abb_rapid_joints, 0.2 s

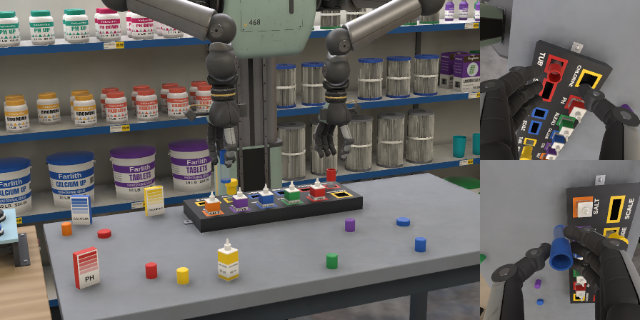R joints 98 49 -115 106 -70 0 -35, 484 -278 190, 1 0 -100, -100 -1 -1, 21, tips 0 -19 145, 23 13 145, 0 20 147, -23 14 146. L joints 89 24 -115 121 -68 -13 19, 354 89 136, 0 -1 -100, 97 25 0, 45, tips 0 33 145, 23 -31 146, 0 -30 146, -23 -31 146. Torso joints 913. Base. Camera 2028 -773 608, -91 32 -25, 33 94 -3
T_ROB_R: MoveAbsJ [98.2,48.7,-115.3,105.8,-70.0,0.0,-34.5], vmax, fine, tool0;
T_ROB_R: g_MoveTo 21.2;
T_ROB_R: Set_thumb [0.0,-19.0,144.7];
T_ROB_R: Set_index [23.0,13.4,145.5];
T_ROB_R: Set_middle [0.0,20.0,147.0];
T_ROB_R: Set_ring [-23.0,13.7,145.6];
T_ROB_L: MoveAbsJ [88.8,24.0,-115.0,120.8,-67.7,-13.2,18.5], vmax, fine, tool0;
T_ROB_L: g_MoveTo 45.2;
T_ROB_L: Set_thumb [0.0,32.5,144.7];
T_ROB_L: Set_index [23.0,-30.7,146.1];
T_ROB_L: Set_middle [0.0,-30.4,146.4];
T_ROB_L: Set_ring [-23.0,-30.8,146.5];
Set_torso [912.8];
Set_base [0.0,0.0,0.0];

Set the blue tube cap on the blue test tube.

T_ROB_R: MoveAbsJ [97.2,44.9,-114.4,113.2,-70.1,-2.7,-23.8], vmax, fine, tool0;
T_ROB_R: g_MoveTo 6.3;
T_ROB_R: Set_thumb [0.0,-14.4,143.1];
T_ROB_R: Set_index [23.0,13.3,145.5];
T_ROB_R: Set_middle [0.0,11.7,144.6];
T_ROB_R: Set_ring [-23.0,13.8,145.5];
T_ROB_L: MoveAbsJ [90.3,25.5,-115.7,111.0,-65.4,-8.2,7.9], vmax, fine, tool0;
T_ROB_L: g_MoveTo 45.8;
T_ROB_L: Set_thumb [0.0,32.6,144.3];
T_ROB_L: Set_index [23.0,-30.9,146.1];
T_ROB_L: Set_middle [0.0,-30.5,146.3];
T_ROB_L: Set_ring [-23.0,-31.0,146.5];
